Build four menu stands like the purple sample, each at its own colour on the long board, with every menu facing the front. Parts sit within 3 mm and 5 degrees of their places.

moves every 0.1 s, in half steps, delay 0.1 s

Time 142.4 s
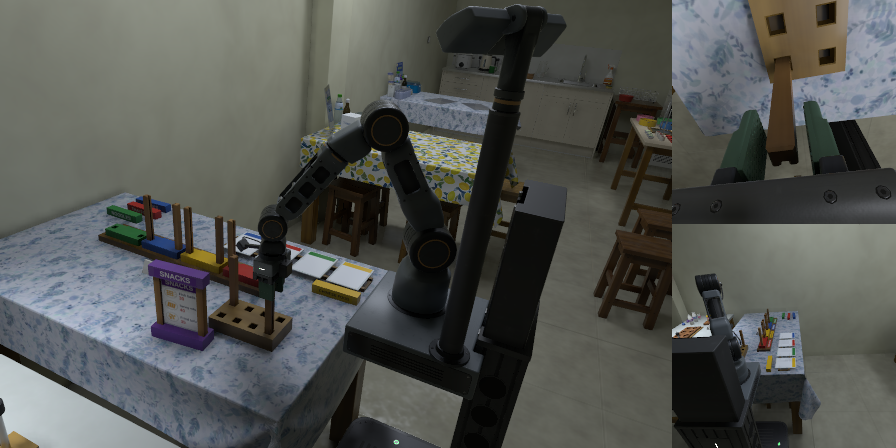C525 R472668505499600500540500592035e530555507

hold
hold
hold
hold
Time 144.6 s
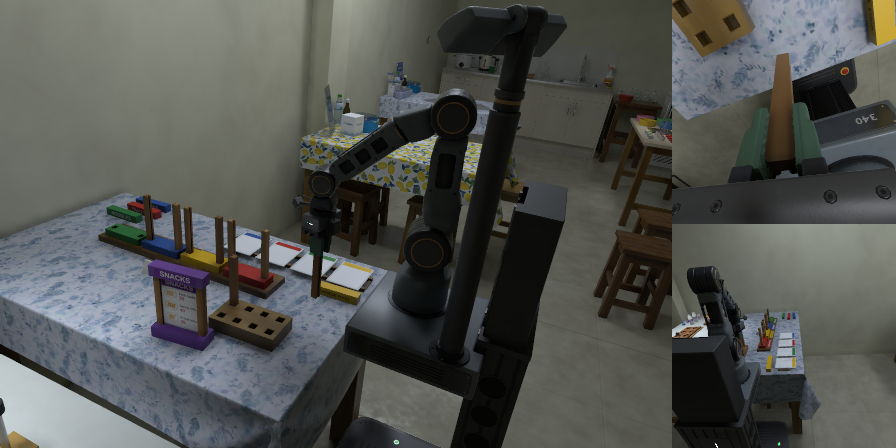C525 R501646526499600500561501579018e567546508

hold
B500500505
B500500515
B500500528
B500500540
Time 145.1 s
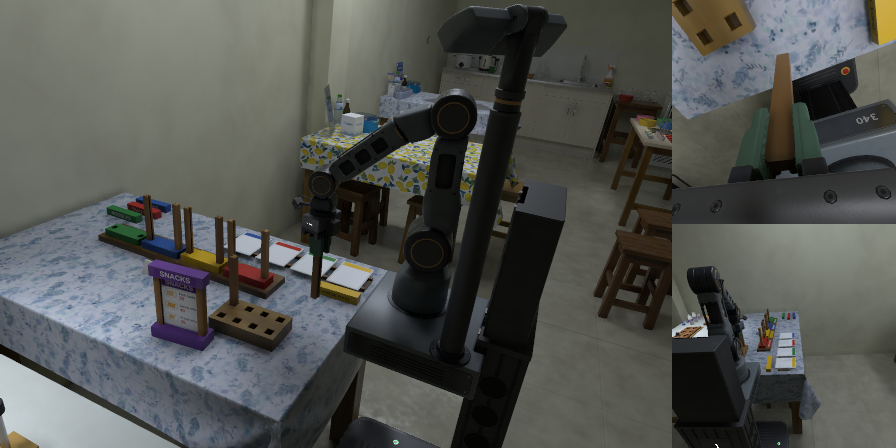C525 R501646525499600500560501580018e567546508

R498500499 B500500550
B500500558
B500500564
R501500498 B500500572
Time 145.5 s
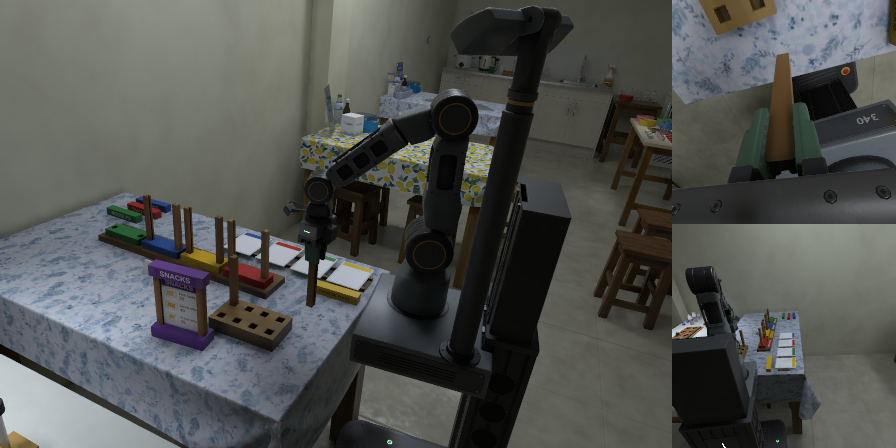C525 R498646512499600500547501588018e566546506

B500500577
B500500581
B500500583
B500500582
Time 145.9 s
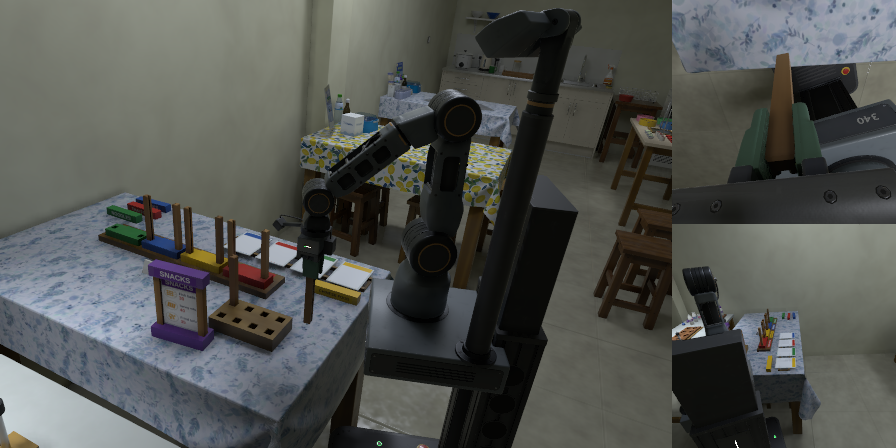C525 R498646493499600499526501597018e565546502

B500500581
B500500579
B500500574
B500500568
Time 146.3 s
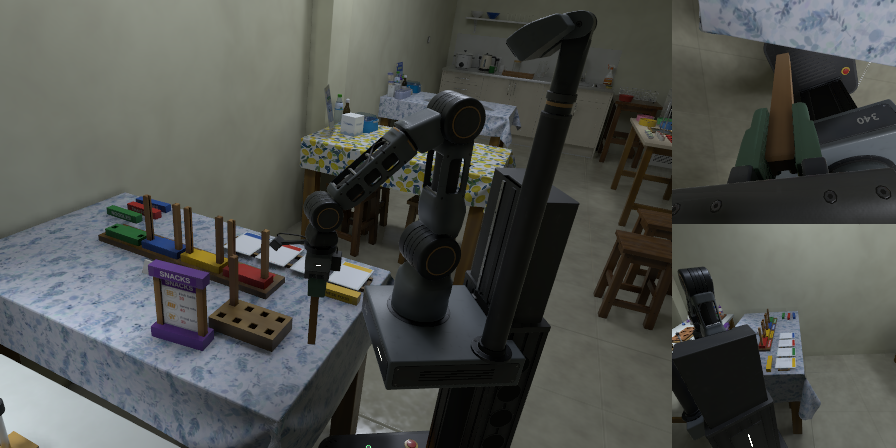C525 R501646476500600499505501600018e566546500

B500500560
B500500552
B500500543
B500500531
